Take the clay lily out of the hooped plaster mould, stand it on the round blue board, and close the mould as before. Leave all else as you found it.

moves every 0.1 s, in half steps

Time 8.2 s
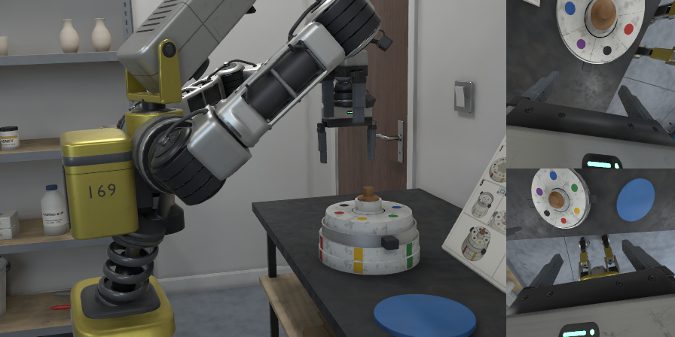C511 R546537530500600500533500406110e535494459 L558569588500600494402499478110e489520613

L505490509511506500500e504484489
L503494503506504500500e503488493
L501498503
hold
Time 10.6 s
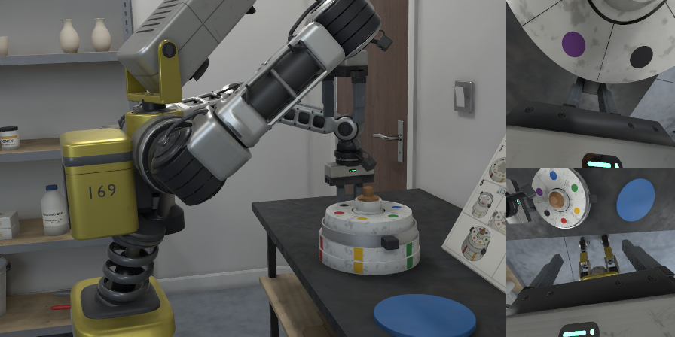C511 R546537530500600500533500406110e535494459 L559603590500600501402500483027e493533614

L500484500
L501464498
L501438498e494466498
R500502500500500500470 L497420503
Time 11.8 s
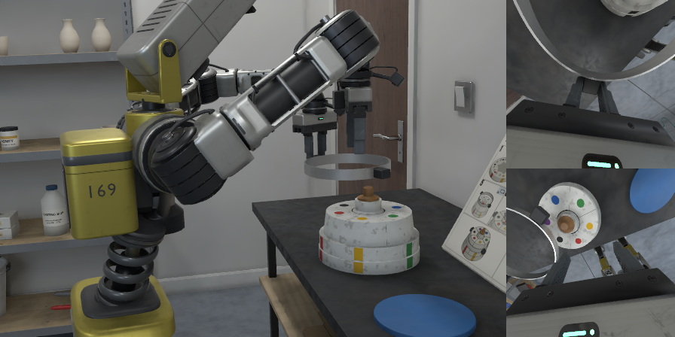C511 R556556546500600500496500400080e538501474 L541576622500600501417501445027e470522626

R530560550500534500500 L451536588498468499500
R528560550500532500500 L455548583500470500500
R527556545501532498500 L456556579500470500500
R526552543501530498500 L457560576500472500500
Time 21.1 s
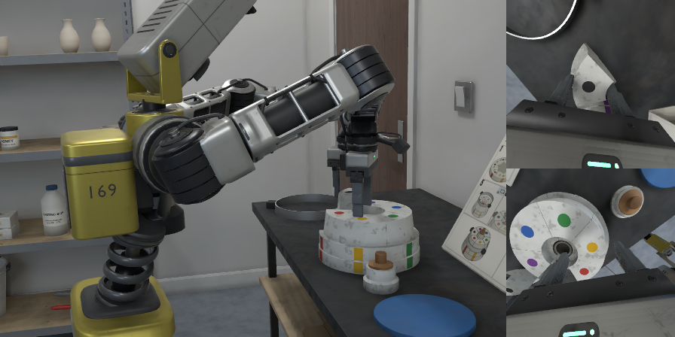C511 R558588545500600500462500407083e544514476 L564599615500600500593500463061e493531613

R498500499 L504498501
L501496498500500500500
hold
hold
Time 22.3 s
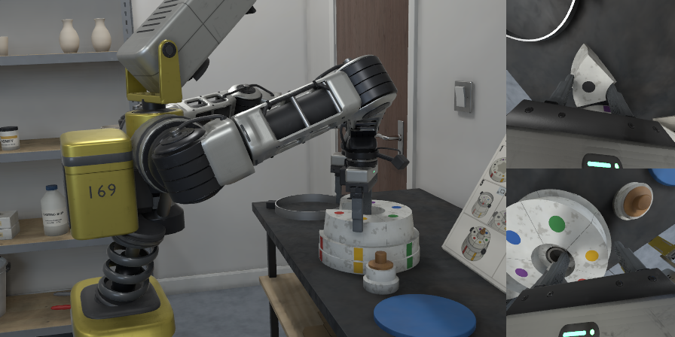C511 R558596545500600500462500407083e546518477 L565603616496600502593505463060e497534610

hold
R500500500
R500500500500500500465 L500504500501500498523
hold
L501502498
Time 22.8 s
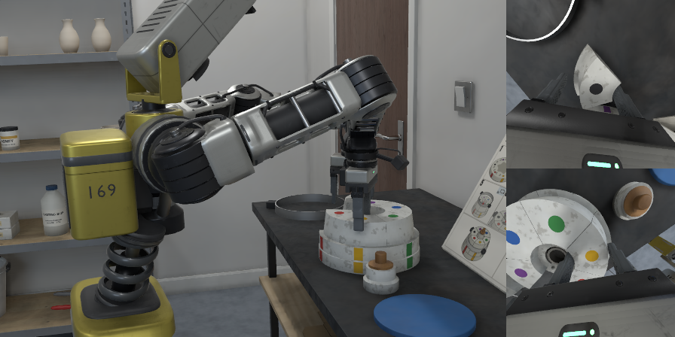C511 R558596545500600500462500407061e546518477 L565604616497600503593504463083e496534611

hold
R500498500
R500486500
R501474498
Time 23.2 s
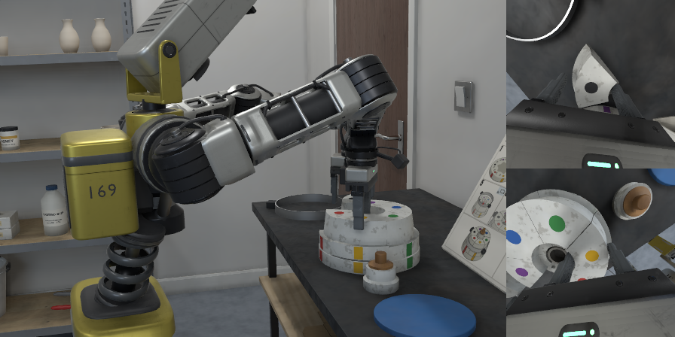C511 R558594545500600500462500407061e546518477 L565604615497600503593504463083e496534611

R496470488e494476487
R490470477
R483478461
R480482451 L500496500
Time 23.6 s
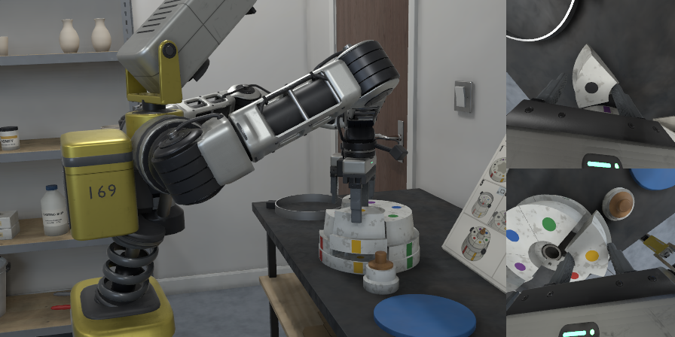C511 R555590538500600500462500407061e545513471 L565603615497600503593504463083e496534611

R484460457 L501478498
R497432469 L500458494
R527430474 L491448469500492500500
R558444473 L482450437500482500500
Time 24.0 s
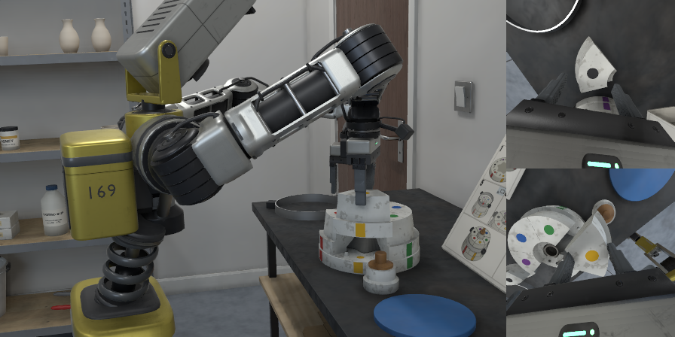C511 R558577531500600500462500407061e544507462 L564594610497600503594504467083e495530611

R578466470e504502484 L477460416499476497500e481454505
R589488466e509512488 L471470403499474497500
R587510465e514526492 L469480398499472497500
R583528468e516534498 L470488396498472499500
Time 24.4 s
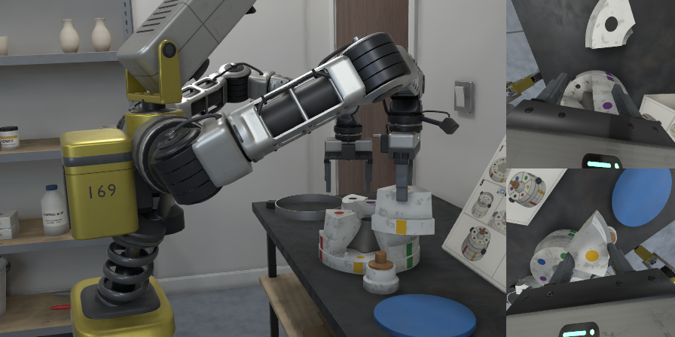C511 R577577523500600500462500407061e546510459 L558588589499600502599502487083e492520611

R571548472500498500500e516538502 L470494396498472499500
R559564476 L470498396499472497500
R545574483 L471498398497472497500
R532574489 L471498405496474499500
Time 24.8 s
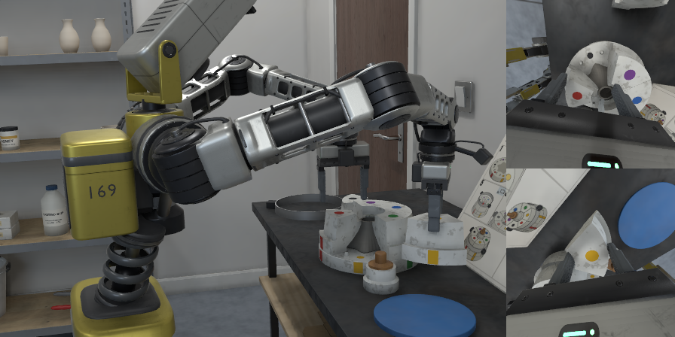C511 R590592519499600500463500407061e550520460 L551588566500600501600500508083e494516607

R520558493 L477500427498480499500
R510536495 L486500454498486499500
R504514500 L492500477e504490489
hold
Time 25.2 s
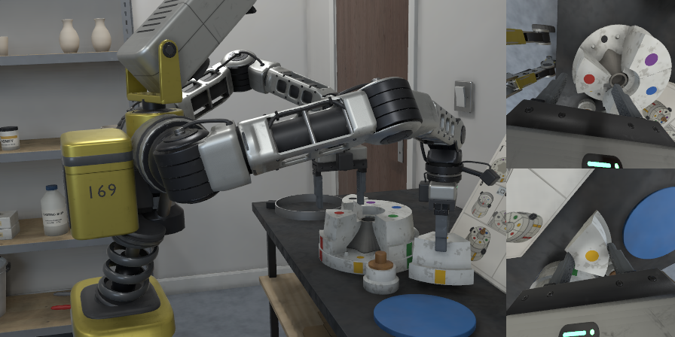C511 R592599518500600500463500407061e551526461 L548588557500600500599500517083e496513603

L500500500
hold
hold
hold
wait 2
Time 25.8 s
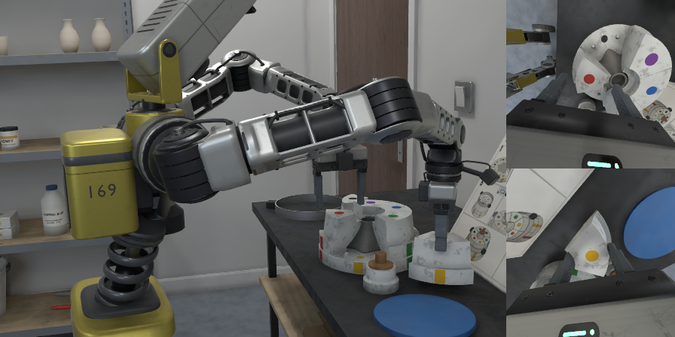C511 R592599518500600500463500407061e551526461 L548588557500600500599500517083e496513603

R498504499 L500512500
R498512499 L500526500
R500516500498500499500 L498532499
R500516500 L498530499
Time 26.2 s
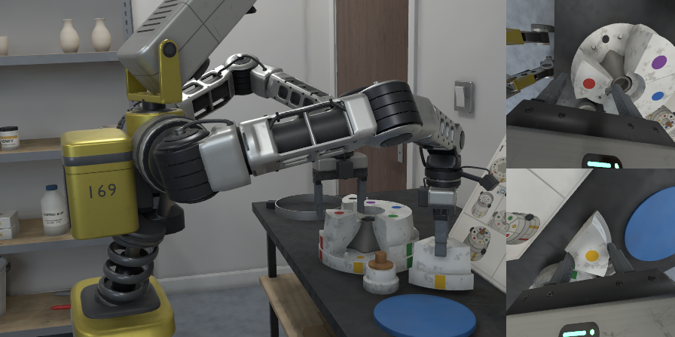C511 R592602518500600500463500407061e551527461 L548593557500600500599500517083e497515603

R499510502 L500522500
R499506502 L500514500
L500506500
hold
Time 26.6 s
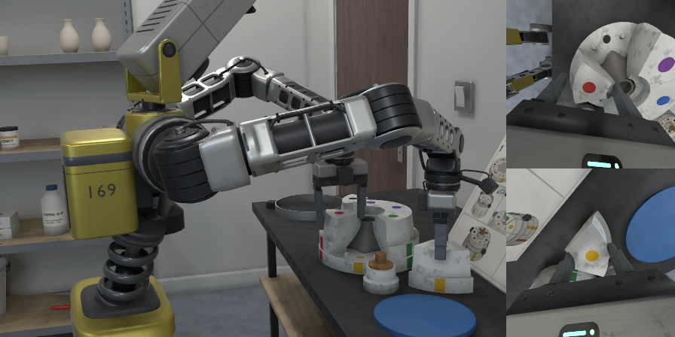C511 R592603518500600500463500407061e552528462 L548596557500600500599500517083e498517603

hold
R498504499500500500522 L500500500500500500465
hold
hold
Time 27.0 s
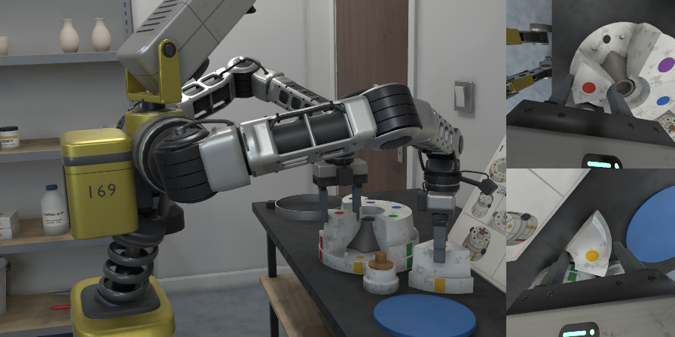C511 R592604518500600500463500407083e552528462 L548596557500600500599500517061e498517603

hold
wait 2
L500492500
L500480500
L500472506
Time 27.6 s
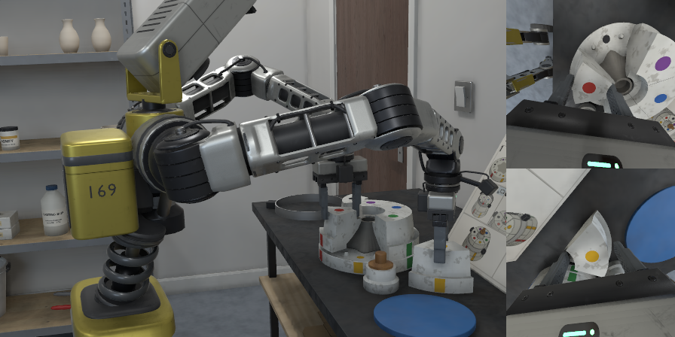C511 R592604518500600500463500407083e552528462 L548594557500600500599500517061e497516603

L497472518
R500488500 L493476534
R500466500 L492484548
R491448512500496500500 L488486564e466494532
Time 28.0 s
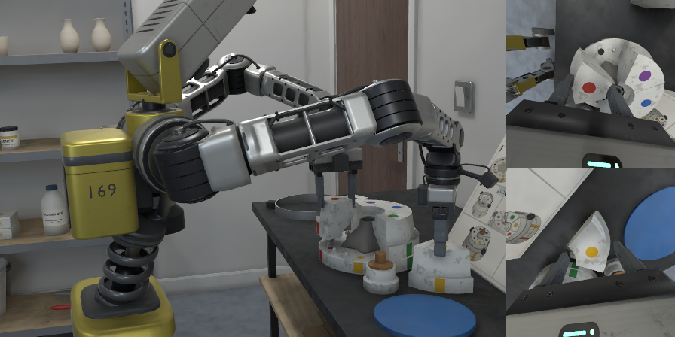C511 R592599518500600500463500407083e551527461 L547590566500600500599500517061e493515608

R476440529500488500500 L483484577
R458448548500480500500 L479488586
R445466564500474500500e488474536 L475500591
R439482573500472500475 L474508593
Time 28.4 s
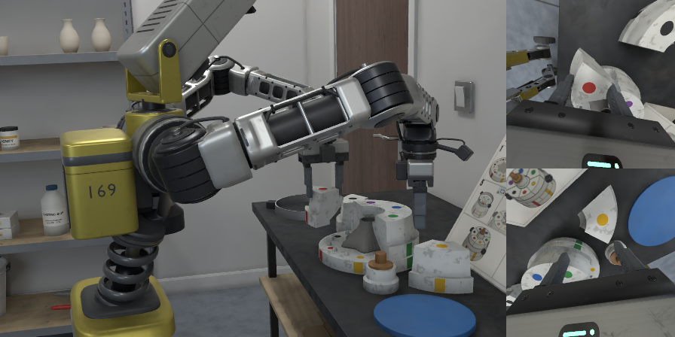C511 R582589530500600500479500402083e549521466 L542589585500600500599500517061e482516617

R436492576500470500500 L474510595
R436498576500470500500 L474512593e451516532
R437504574500470500500 L476512589e454522529
R437508572502470501500 L480508574e462530526
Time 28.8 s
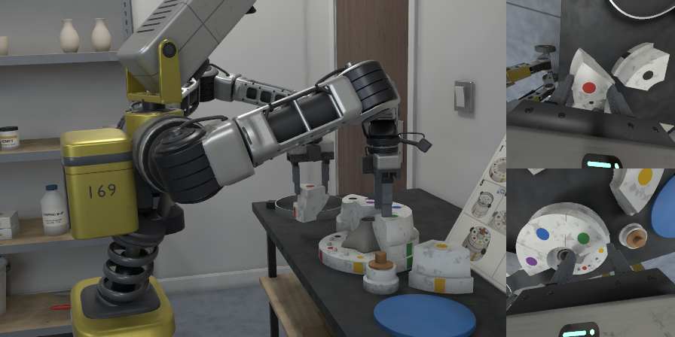C511 R567589547500600500503500400058e546520478 L537592606500600500599500517061e470520626

R438512570502472501500 L486504552
R450514558500478500500 L493500529
R468512539500484500500
R483506521500490500500
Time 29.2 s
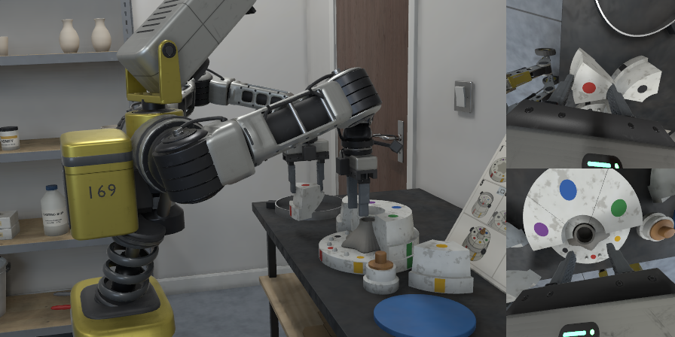C511 R558592558500600500518500402058e542523488 L535592611500600500599500517061e466523628

R493502508 L501498498
hold
hold
hold
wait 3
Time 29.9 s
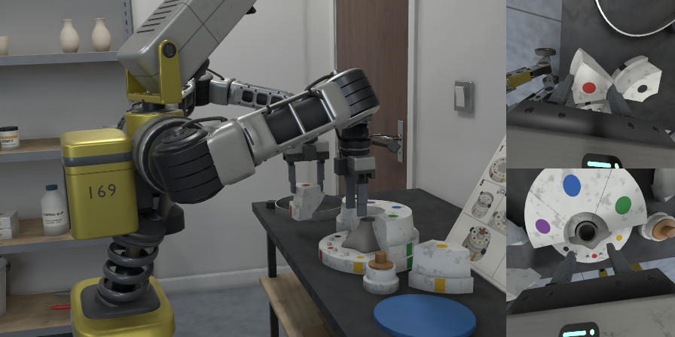C511 R557592558500600500519500402058e542523489 L535592611500600500599500517061e466523628

R508512501
R516526502
R516532504
R514528503
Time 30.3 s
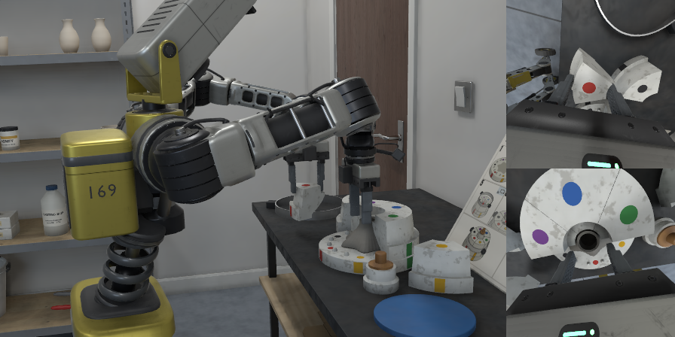C511 R560598559500600500519500402058e542527491 L535592611500600500599500517061e466523628

R510522502
R506516500
hold
hold
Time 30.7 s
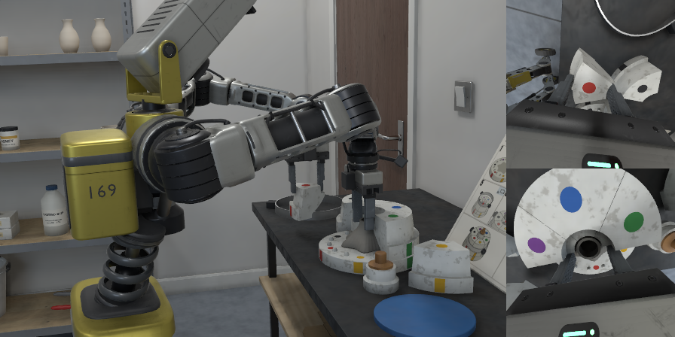C511 R561600559500600500519500402058e542529492 L535592611500600500599500517061e466523628

R500498500502500501477
hold
hold
hold
R498502499
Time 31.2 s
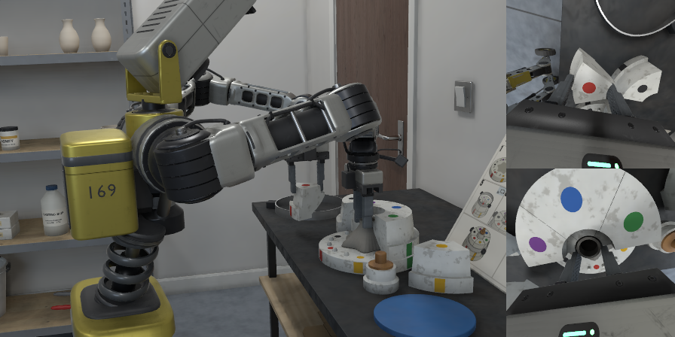C511 R561600559500600500519500402038e543529491 L535592611500600500599500517061e466523628

R488498497
R474494494
R462484492e500470489
R449474489
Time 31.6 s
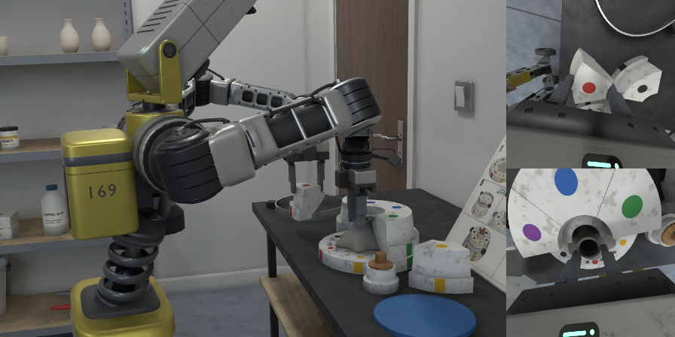C511 R556599558500600500519500402037e543526489 L535592611500600500599500517061e466523628

R439458476
R438444461500502500500
R452450436500508500500
R467464414499514502500 L500498496
